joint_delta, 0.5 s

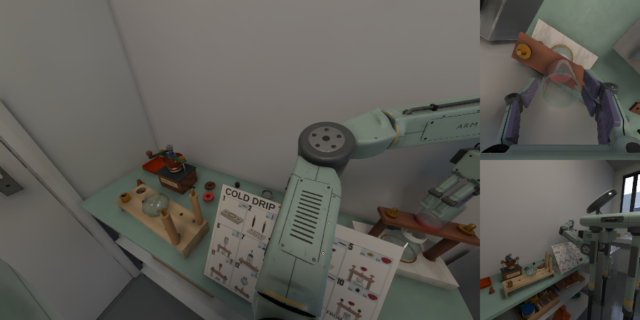R joints -8 115 82 74 -112 -104 -108, 698 -306 1028, 0 0 -100, -61 79 0, 70. Torso joints 600. Base. Camera 235 39 1347, 73 36 -57, 44 -90 0

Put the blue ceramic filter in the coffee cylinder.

R510521501470485485514500 B500500500
